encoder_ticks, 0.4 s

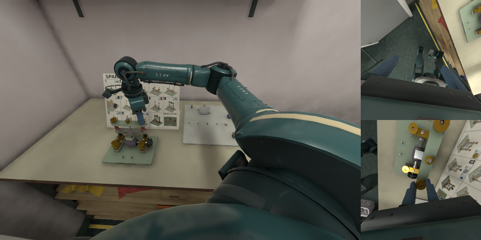R joints 91 41 -84 93 -89 96 -22, 496 -195 1004, 1 0 -100, 96 -27 1, 25. L joints 136 50 -98 122 129 -98 72, 305 177 1165, 0 0 -100, 0 -100 0, 110. Torso joints 393. Base. Head -42 40. Camera 92 -57 1331, 57 -51 -64, -67 -74 0
3085,2519,1095,3112,1036,3145,1796,25,3596,2619,929,3436,3519,937,2872,110,393,0,0,2048,1569,2502

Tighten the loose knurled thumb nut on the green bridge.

3121,2519,1058,3106,1065,3130,2339,0,3602,2615,932,3425,3527,929,2869,110,386,0,0,2048,1571,2503
